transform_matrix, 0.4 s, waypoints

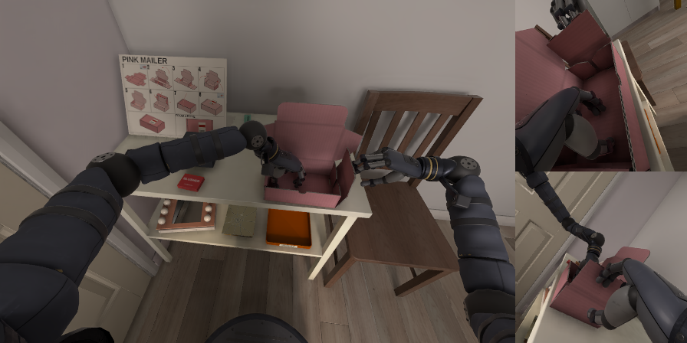R 529 -242 853, 8 71 -70, 9 69 72, 47, tips 15 17 124, 24 78 125, 6 79 126, -10 40 66, -22 39 60. L 544 -42 777, 0 0 -100, -27 96 0, 48, tips 15 -16 124, 24 -79 125, 6 -79 125, -10 -41 66, -21 -39 59. Base. Head 6 47. Camera 127 8 1273, 68 7 -73, 10 -99 0
right matrix: -0.993 0.087 0.084 0.529 0.120 0.690 0.714 -0.242 0.004 0.719 -0.695 0.853; gripper: 0.047; thumb: 0.015 0.017 0.124; index: 0.024 0.078 0.125; middle: 0.006 0.079 0.126; ring: -0.010 0.040 0.066; little: -0.022 0.039 0.060
left matrix: -0.963 -0.271 -0.002 0.544 -0.271 0.963 -0.001 -0.042 0.003 -0.001 -1.000 0.777; gripper: 0.048; thumb: 0.015 -0.016 0.124; index: 0.024 -0.079 0.125; middle: 0.006 -0.079 0.125; ring: -0.010 -0.041 0.066; little: -0.021 -0.039 0.059
base: 0.000 0.000 0.000
head: 0.103 0.820

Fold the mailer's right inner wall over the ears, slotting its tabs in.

right matrix: -0.999 0.031 0.023 0.536 0.039 0.728 0.685 -0.190 0.004 0.685 -0.728 0.844; thumb: 0.015 0.017 0.125; middle: 0.006 0.079 0.125
left matrix: -0.963 -0.268 -0.017 0.542 -0.269 0.963 0.023 -0.039 0.011 0.026 -1.000 0.763; gripper: 0.049; thumb: 0.015 -0.017 0.125; index: 0.023 -0.073 0.125; middle: 0.007 -0.087 0.127
head: 0.102 0.820
